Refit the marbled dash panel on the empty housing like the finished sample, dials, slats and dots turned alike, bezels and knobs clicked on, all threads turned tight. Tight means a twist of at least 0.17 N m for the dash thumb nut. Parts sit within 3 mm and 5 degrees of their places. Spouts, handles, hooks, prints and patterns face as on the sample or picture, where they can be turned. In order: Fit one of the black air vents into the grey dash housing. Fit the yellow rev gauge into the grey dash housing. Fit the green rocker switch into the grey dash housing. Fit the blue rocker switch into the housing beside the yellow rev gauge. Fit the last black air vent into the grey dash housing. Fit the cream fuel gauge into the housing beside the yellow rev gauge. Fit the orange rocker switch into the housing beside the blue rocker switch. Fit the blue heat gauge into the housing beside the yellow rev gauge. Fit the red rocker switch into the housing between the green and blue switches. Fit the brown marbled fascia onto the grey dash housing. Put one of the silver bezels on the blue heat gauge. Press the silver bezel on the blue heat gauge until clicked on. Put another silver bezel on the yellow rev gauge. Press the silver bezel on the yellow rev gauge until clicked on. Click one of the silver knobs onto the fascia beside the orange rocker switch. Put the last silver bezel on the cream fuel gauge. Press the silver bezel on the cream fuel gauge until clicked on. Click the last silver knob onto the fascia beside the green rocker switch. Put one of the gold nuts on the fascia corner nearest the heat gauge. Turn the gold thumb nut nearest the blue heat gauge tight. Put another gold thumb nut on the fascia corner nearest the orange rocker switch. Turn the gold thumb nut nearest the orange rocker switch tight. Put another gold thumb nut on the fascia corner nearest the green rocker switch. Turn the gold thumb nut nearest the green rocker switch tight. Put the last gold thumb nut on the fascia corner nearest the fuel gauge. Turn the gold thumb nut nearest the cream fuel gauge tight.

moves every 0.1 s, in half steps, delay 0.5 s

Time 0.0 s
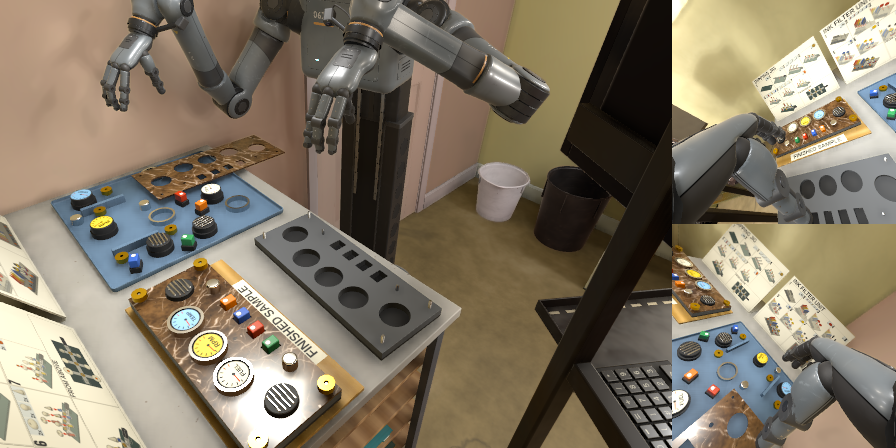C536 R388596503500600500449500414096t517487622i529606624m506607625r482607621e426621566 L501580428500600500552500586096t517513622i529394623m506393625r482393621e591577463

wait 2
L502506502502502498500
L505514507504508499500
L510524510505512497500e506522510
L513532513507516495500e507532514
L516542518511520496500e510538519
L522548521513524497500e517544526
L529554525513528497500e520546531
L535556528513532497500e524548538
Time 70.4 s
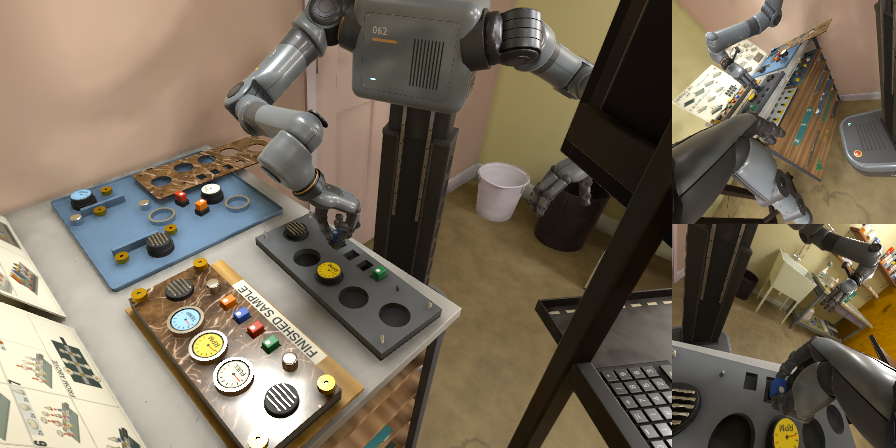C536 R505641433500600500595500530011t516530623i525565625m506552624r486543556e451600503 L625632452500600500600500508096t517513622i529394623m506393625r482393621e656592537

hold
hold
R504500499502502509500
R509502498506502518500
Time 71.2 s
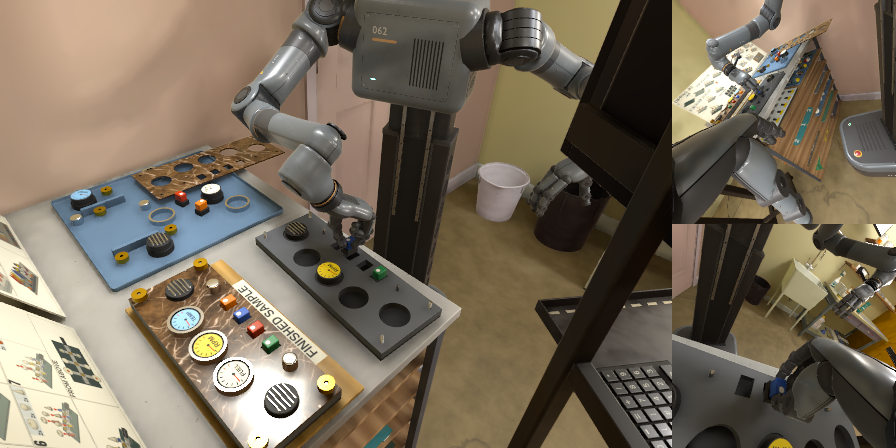C536 R510646433499600501592501538012t516530623i525565625m506552624r486543556e455601501 L625632452500600500600500508096t517513622i529394623m506393625r482393621e656592537

R500508500
R502508500500500500500
R508506500
R510504500
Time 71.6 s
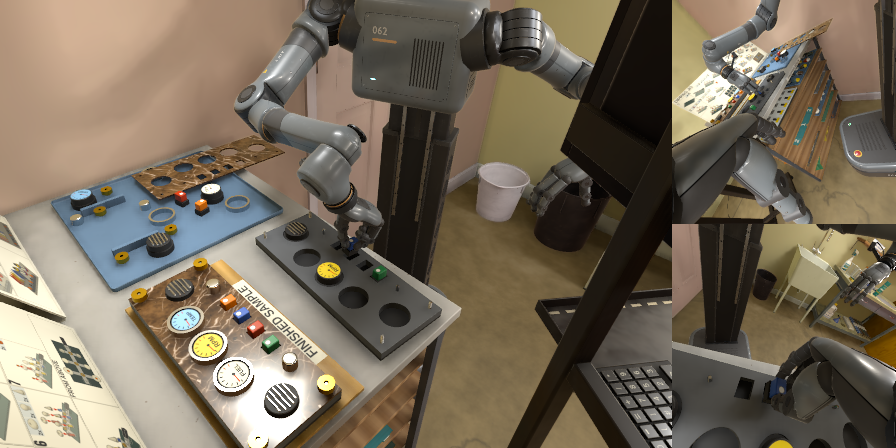C536 R512646433484598506592513537012t516530623i525565625m506552624r486543556e458599496 L625632452500600500600500508096t517513622i529394623m506393625r482393621e656592537

R506504499
R502504500
R500506502499500494500t502516495i499486495
R494510501499500485500t503518494i499485495m500498499
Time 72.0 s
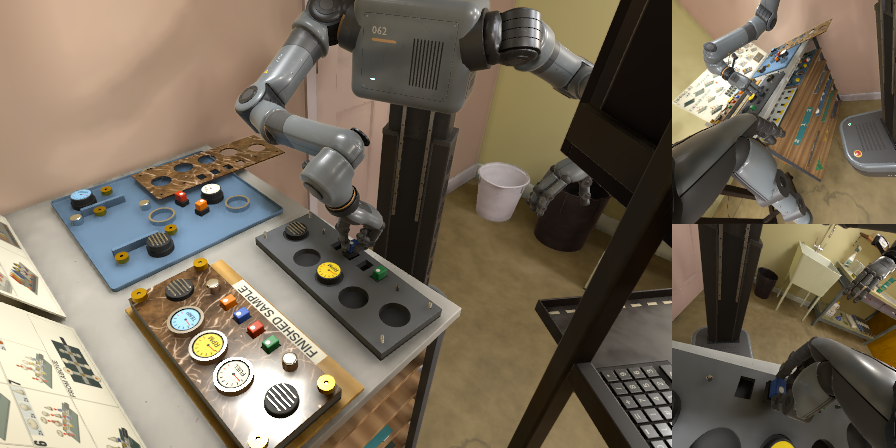C536 R512648433483598506592514537012t516530623i525565625m506552624r486543556e459599495 L625632452500600500600500508096t517513622i529394623m506393625r482393621e656592537

R489516502497500477500t503521493i499484494m500497498
R487518501496500470500
R489518502499500477500t503522493i499484494
R492518500499500487500
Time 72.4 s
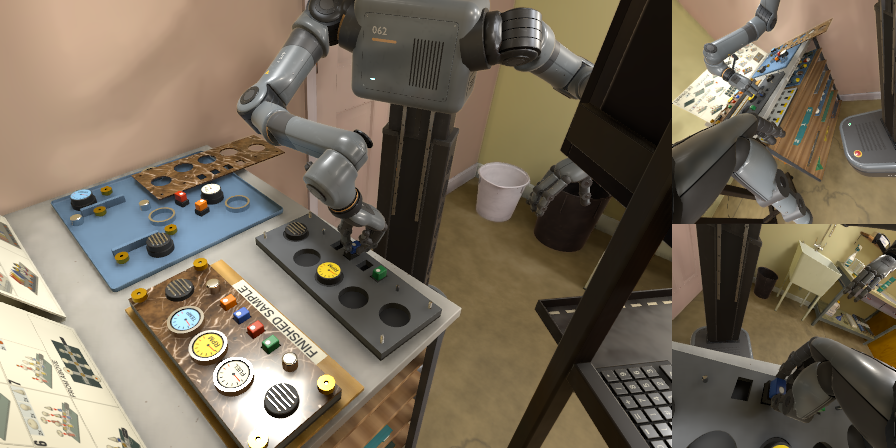C536 R514649433483598506592513537012t516530624i525565625m506552624r486543556e460599495 L625632452500600500600500508096t517513622i529394623m506393625r482393621e656592537

R496512499t503518494i499485495m500499500
Rt504519494i499483494m500498500
Rt504520493m500497499
hold
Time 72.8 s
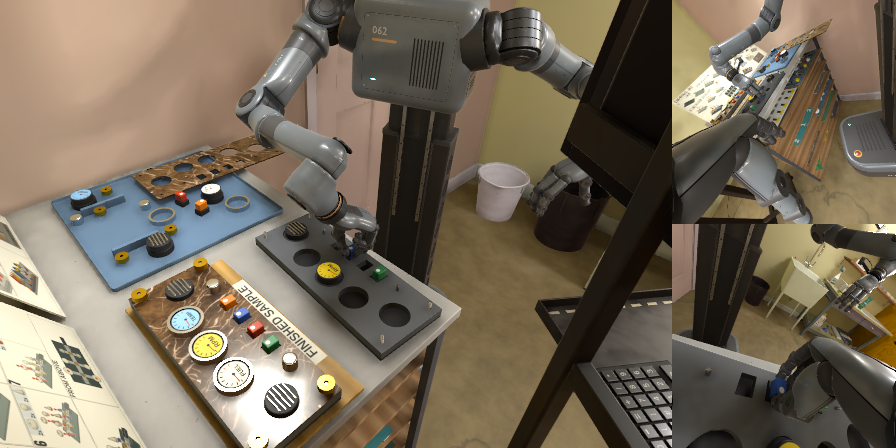C536 R512652433500600505593498537011t516530623i525564625m506551624r486543556e458602499 L625632452500600500600500508096t517513622i529394623m506393625r482393621e656592537

Rt502515495i499486496m500498499
R500504500t501505499i500495499m500499500
R500500500t500499500i500501500m500501500
R498500500t500499500m500502500
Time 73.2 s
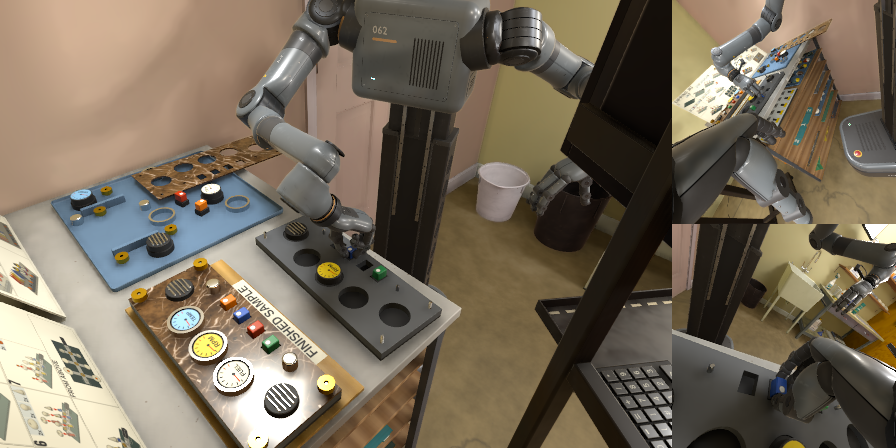C536 R512652433504600504593495537011t516531623i525565625m506551624r486543556e457603501 L625632452500600500600500508096t517513622i529394623m506393625r482393621e656592537

R498500500t500499500i500502500m500503500
R500496500t500498500i500502500m500503500
R500490500t500494500i500505499m500508500r500499502
R500480502t500490500i501510499m500518499r500499505
R494470501500504498500t501486500i501514499m500524500r500497506e487488501
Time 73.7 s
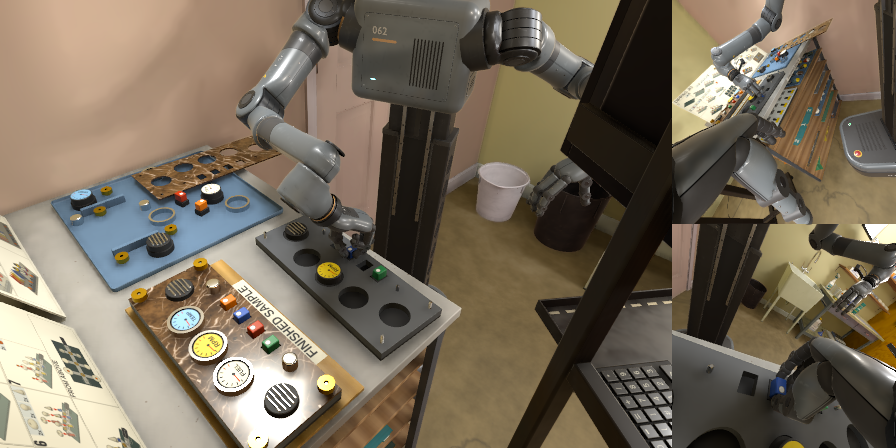C536 R512652433503600504593495537014t516529623i525567625m506552624r486543556e457604501 L625632452500600500600500508096t517513622i529394623m506393625r482393621e656592537

R477460501500514498500t501483500i501516500m500523501r500498506e472486514
R452456504502528500500t500487500i501512500m500516501r500499505
R426468508502544500500t500493500i500505500r500500504
R408484510502556500500i500499500m500504500
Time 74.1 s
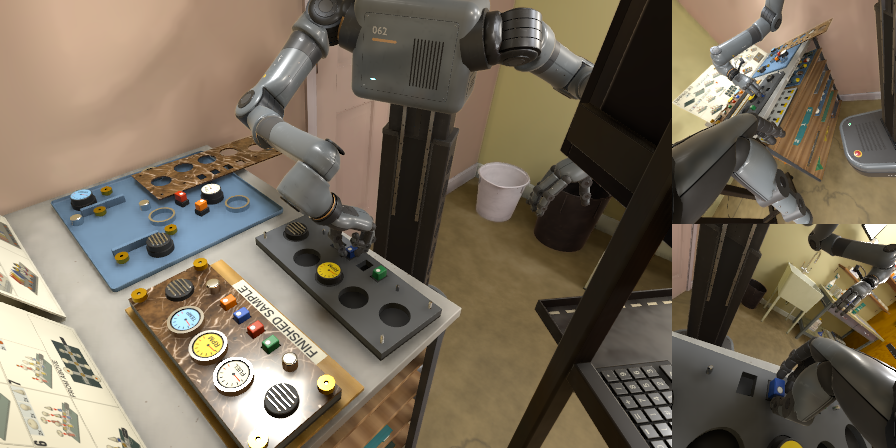C536 R512651433503600504593495537022t516525623i526570625m506558624r487542557e457603500 L625632452500600500600500508096t517513622i529394623m506393625r482393621e656592537

R399496510502560500500
R400500508502560500500
R400500508502562500500
R400500508502562502500
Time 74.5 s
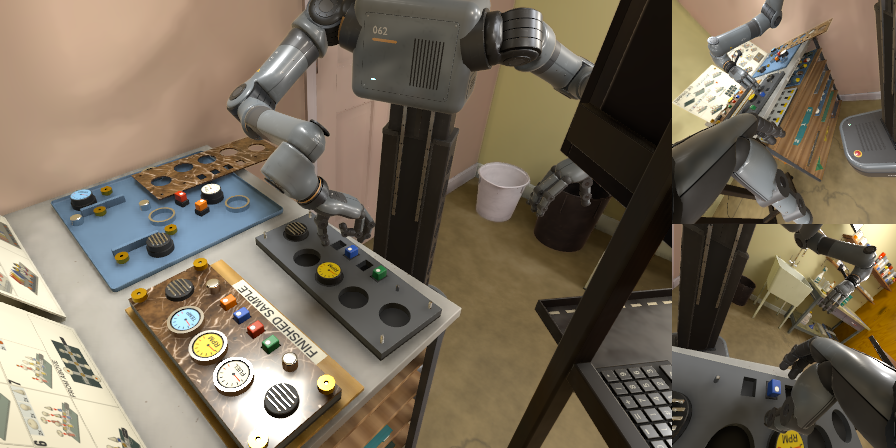C536 R505642434504600504597495523061t517508623i527588624m506584625r487540565e452601504 L625632452500600500600500508096t517513622i529394623m506393625r482393621e656592537

R400500508502562502500
R400500508500560502500
R397500510502560502500
R399500510502562502500
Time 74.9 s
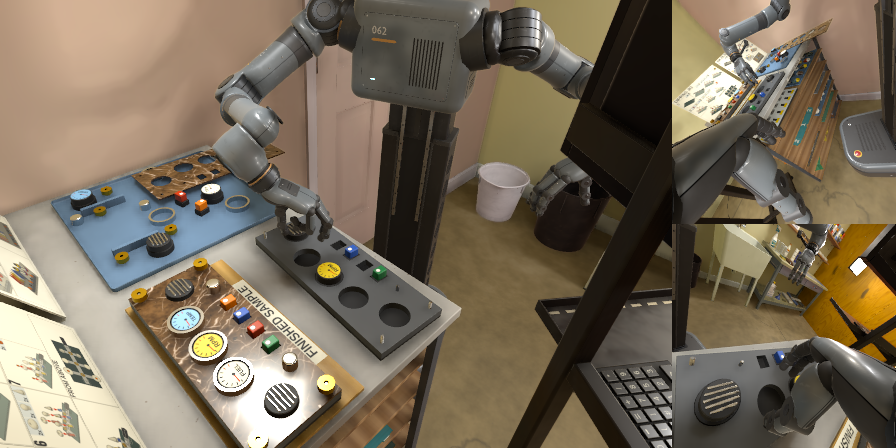C536 R483641436506600503597495478063t517507623i527586624m506586624r487540566e441601520 L625632452500600500600500508096t517513622i529394623m506393625r482393621e656592537

R400500508502562502500
R400502508502562502500
R402500509501560504500
R402500509501560504500
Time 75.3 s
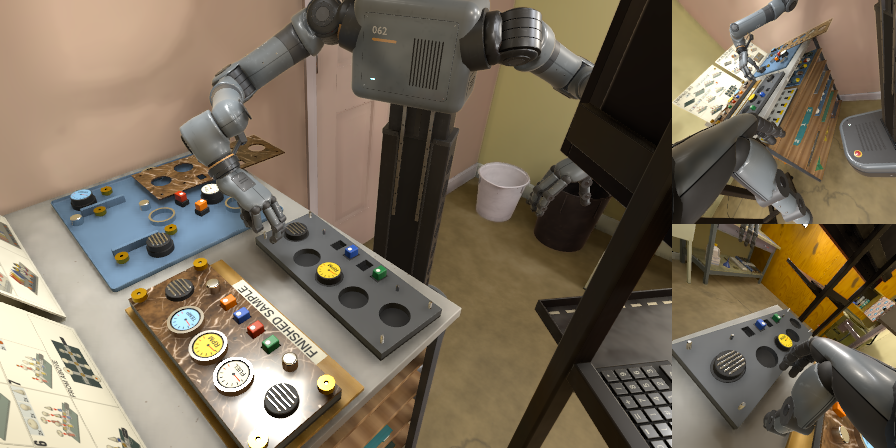C536 R462641437506600501577497437063t517507623i527586624m506586624r487540566e436600536 L625632452500600500600500508096t517513622i529394623m506393625r482393621e656592537

R404500507501560504500
R408502508501558504500
R416504508499552504500
R423506505499548504500
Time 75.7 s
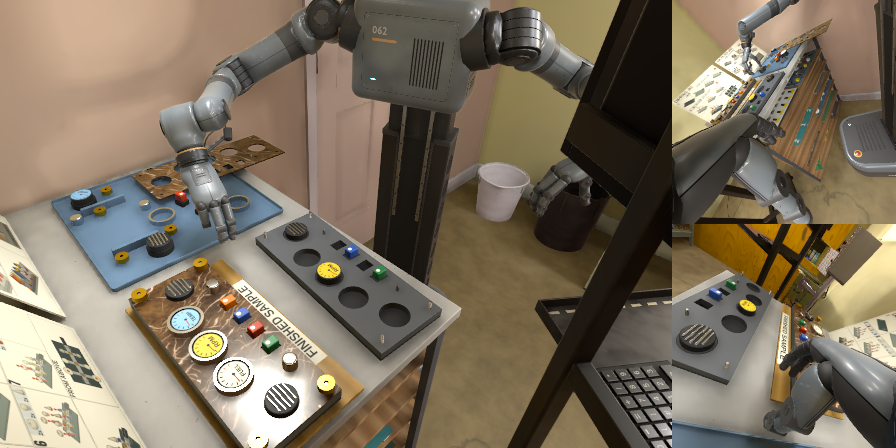C536 R440641439505600501540499409063t517507623i527586624m506586624r487540566e434598548 L625632452500600500600500508096t517513622i529394623m506393625r482393621e656592537

R438512505502540502500
R450522503502532502500
R469526501502520502500
R487524501
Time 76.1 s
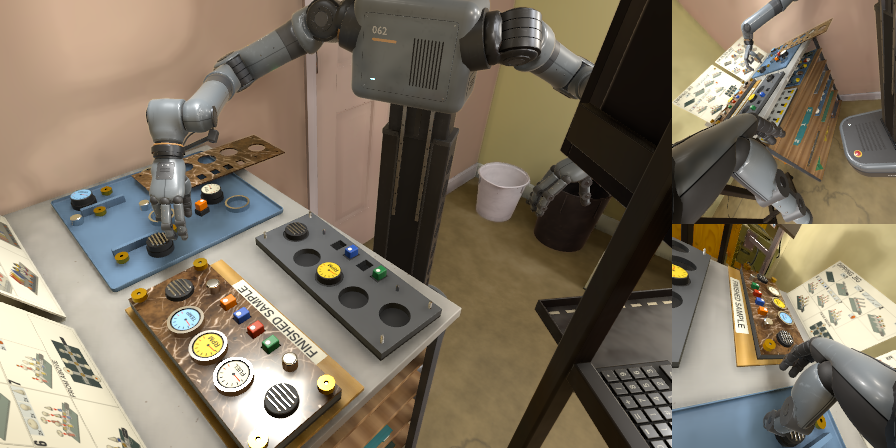C536 R419641441502600500498500400063t517507623i527586624m506586624r487540566e434597553 L625632452500600500600500508096t517513622i529394623m506393625r482393621e656592537

R498514502500502502500
R500506502
R500502500
hold
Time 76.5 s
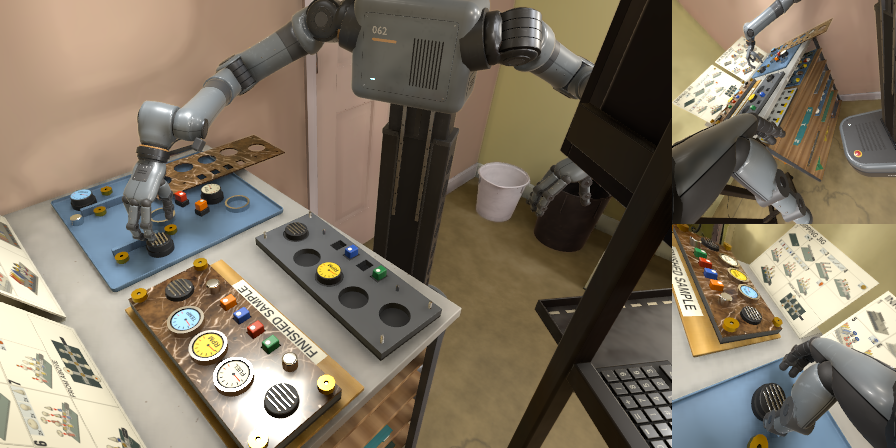C536 R406645442501600500471500404063t517507623i527586624m506586624r487540566e435599553 L625632452500600500600500508096t517513622i529394623m506393625r482393621e656592537

hold
hold
R500510502t500506500i499494500m500495500
R500522502
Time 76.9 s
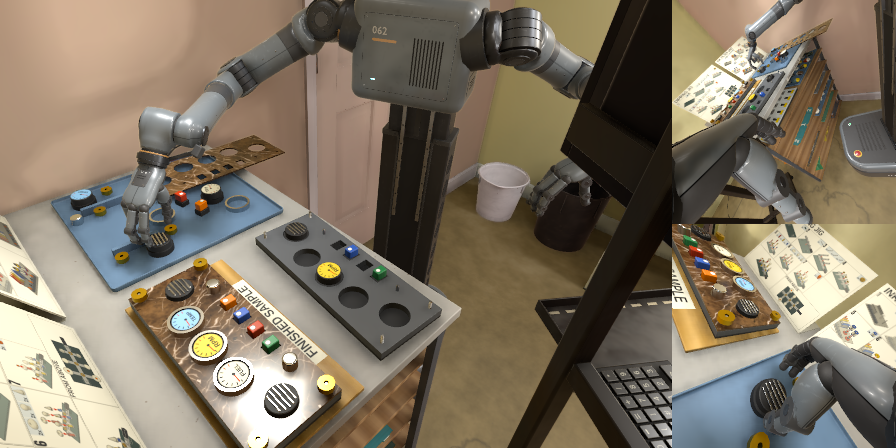C536 R405647442500600500469500405063t517507623i527586624m506586624r487540566e436600552 L625632452500600500600500508096t517513622i529394623m506393625r482393621e656592537

R500530502t500506500i499494500m500495500
R500528500t500505500i500495500m500495500
R502518500t500504500i500495500m500495500
Rt500504500i500495500m500495500
R500500500t500499500i500501500m500495500
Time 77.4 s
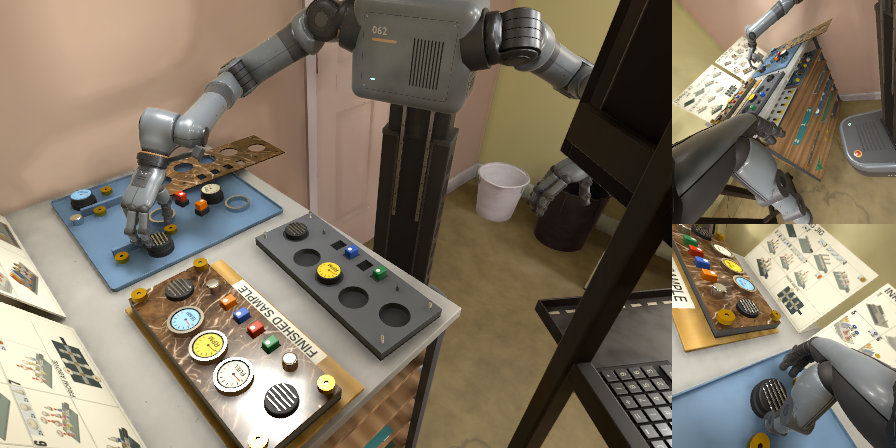C536 R405648442500600500469500405061t517508623i527585624m506586625r487540566e436601552 L625632452500600500600500508096t517513622i529394623m506393625r482393621e656592537

Rt500503500i500499500m500499500
Rt501511499i500496500m500496499r500501498
Rt501519497i499491499m500494498r500500497
Rm500492498
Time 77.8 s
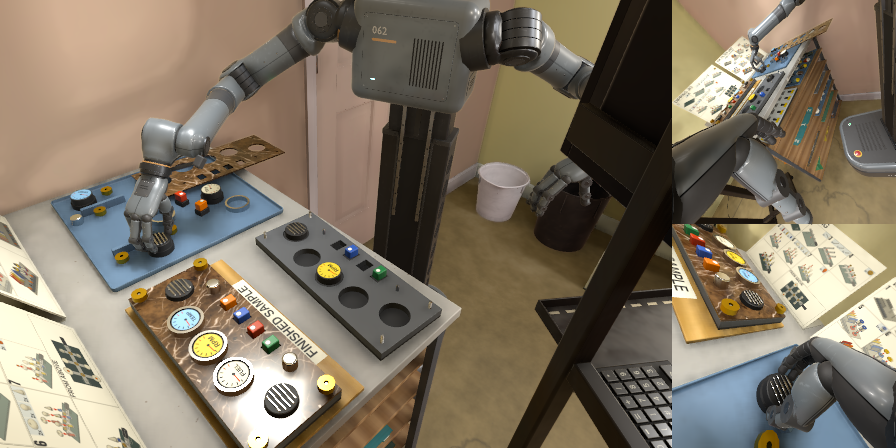C536 R405654442500600500469500405047t517515623i526578624m506579625r487540566e437603552 L625632452500600500600500508096t517513622i529394623m506393625r482393621e656592537

Rt501519497i499490499m500490498r500500497
Rr500500497
Rr500500497
R500496500i499490498r500500497
R500490500
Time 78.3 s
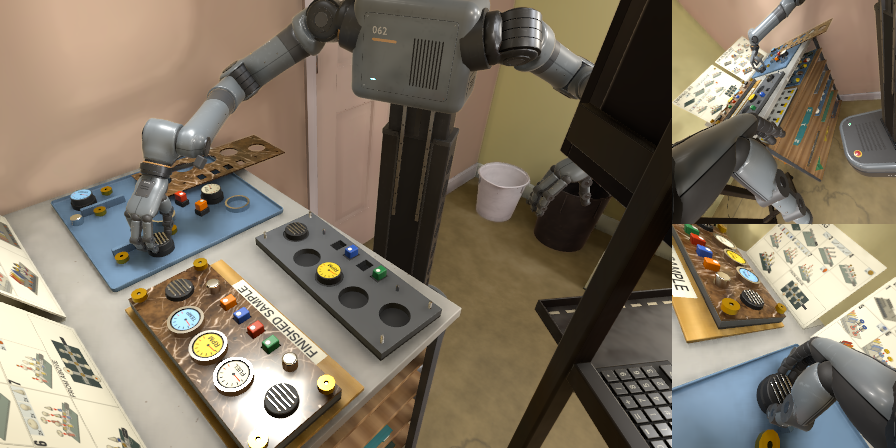C536 R405654442500600500469500405043t517517623i526576625m506577625r487540564e437603552 L625632452500600500600500508096t517513622i529394623m506393625r482393621e656592537

R500478500t502519496r500501497
R502466498
R513452495
R533444489r500501499
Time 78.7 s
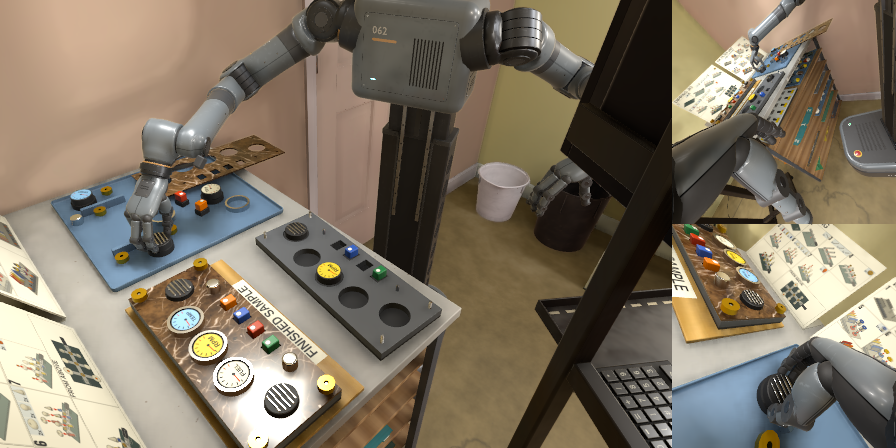C536 R405653442500600500469500405042t516517623i526575625m506576625r487540561e437603552 L625632452500600500600500508096t517513622i529394623m506393625r482393621e656592537

R565454475
R592472463e503508476
R610488457500498498500
R614496456
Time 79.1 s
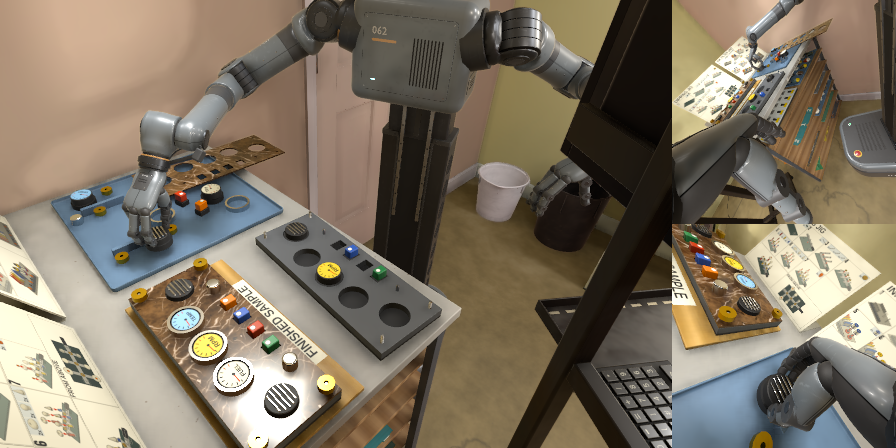C536 R406648442500600500469500405042t516517623i526575625m506576625r487541557e436601552 L625632452500600500600500508096t517513622i529394623m506393625r482393621e656592537

R615500454
R614500456500498500500
R614500456
R612500455
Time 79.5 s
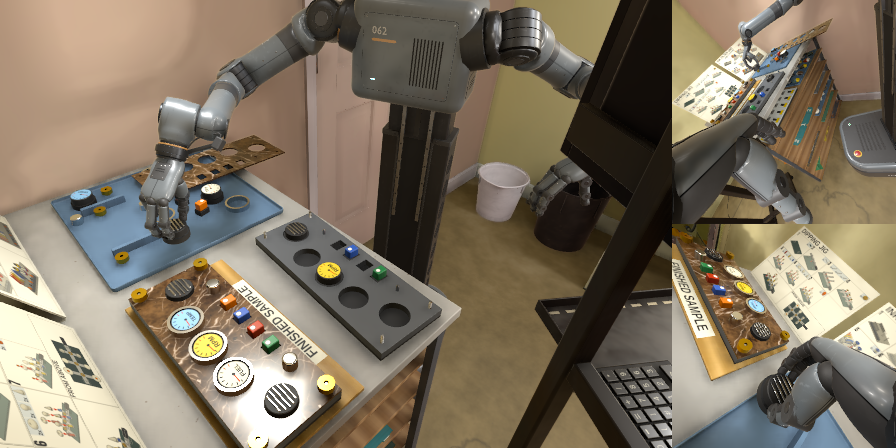C536 R421640436500600500469500405042t516517623i526575625m506576625r487542557e436601550 L625632452500600500600500508096t517513622i529394623m506393625r482393621e656592537

R614500456
R614500456500498500500t503519496r500501500
R614500456
R614500456498498498500
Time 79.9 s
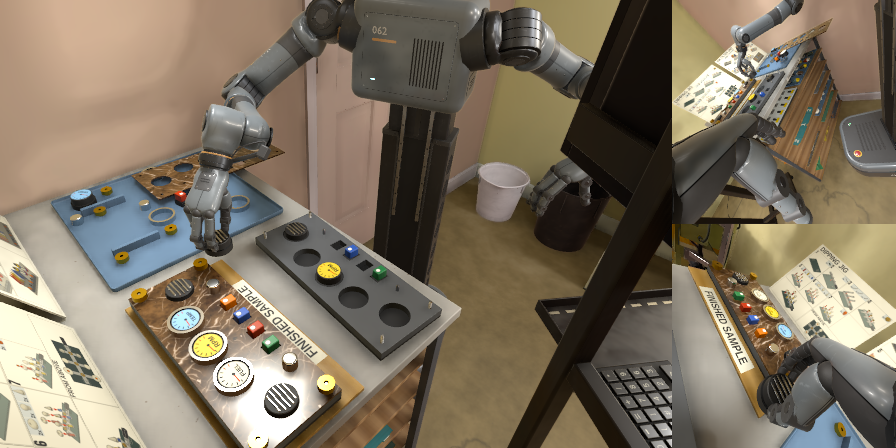C536 R446640427500600500470500405042t516517623i526575625m506576625r487542557e440607540 L625632452500600500600500508096t517513622i529394623m506393625r482393621e656592537

R614500456498498498500
R614498458500498500500e552498432
R614498458500498500500e556492431
R612500455e562490434
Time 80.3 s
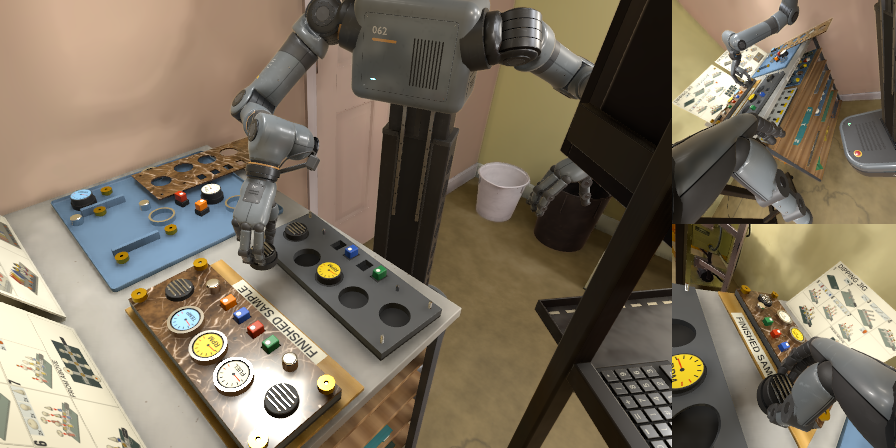C536 R470640417500600500471500404042t517517623i526575625m506576625r486542557e448612526 L625632452500600500600500508096t517513622i529394623m506393625r482393621e656592537

R614500456500498500500e568488435
R612498457e554470432
R600502463498498500500e548466441
R585506468e551474456
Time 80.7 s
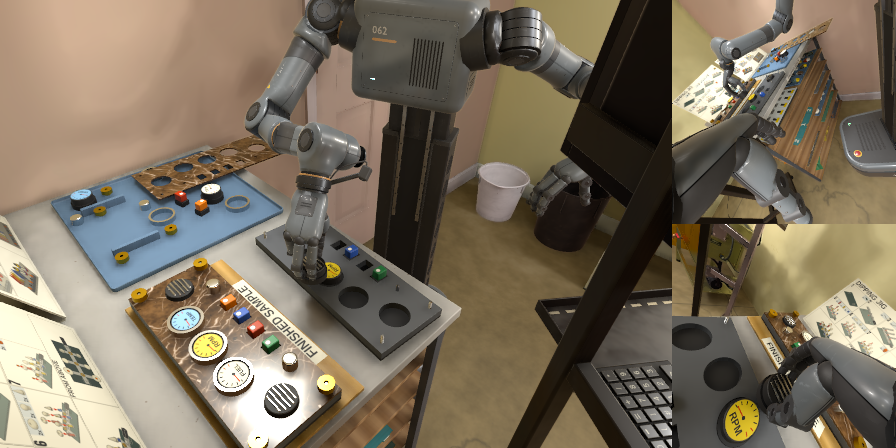C536 R495640407500600500472500404042t517517623i526575625m506576625r486543557e459614511 L625632452500600500600500508096t517513622i529394623m506393625r482393621e656592537

R562512477
R544518485
R525522491
R511520496500498498500
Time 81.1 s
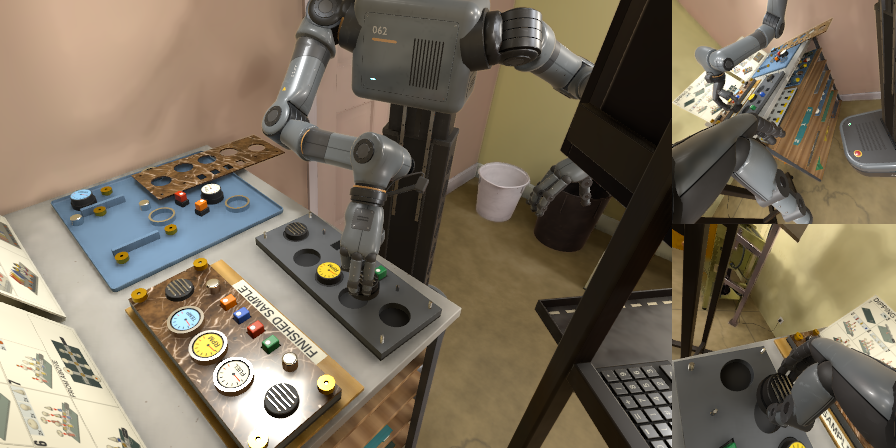C536 R519640398500600500473500404042t517517623i526575625m506576625r486543557e473610496 L625632452500600500600500508096t517513622i529394623m506393625r482393621e656592537

R502512498
R500506500
hold
hold
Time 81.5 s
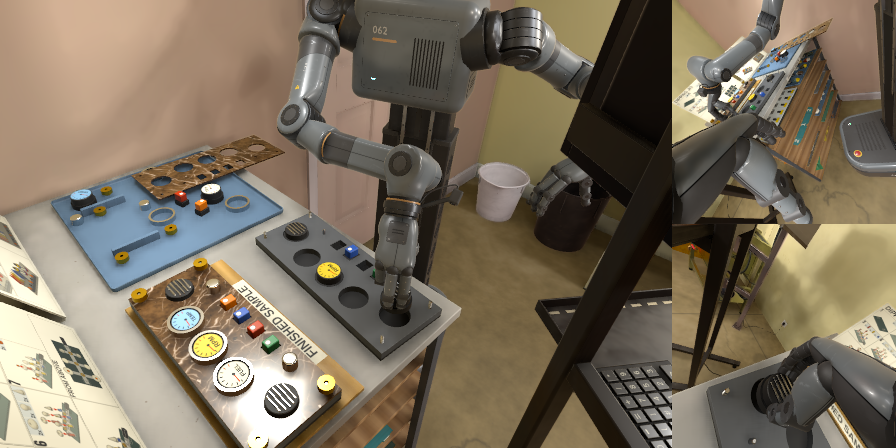C536 R532643393500600500473500404042t517517623i526575625m506576625r486543557e482606489 L625632452500600500600500508096t517513622i529394623m506393625r482393621e656592537

hold
R495504497506504493500
R489510493513508487500
R489512493510506490500
